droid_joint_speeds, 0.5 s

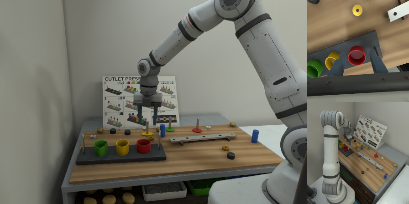R joints -35 29 101 0 50 55, 497 310 143, 0 1 -100, -35 -94 -1, 50. Torso joints 511. Base. Camera -292 488 469, 93 -24 -29, -24 -97 3

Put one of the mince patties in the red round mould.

[0.51, -0.10, 0.20, -0.02, -0.12, 0.15, 0.54, 0.000, 0.000, 0.000, 0.000]
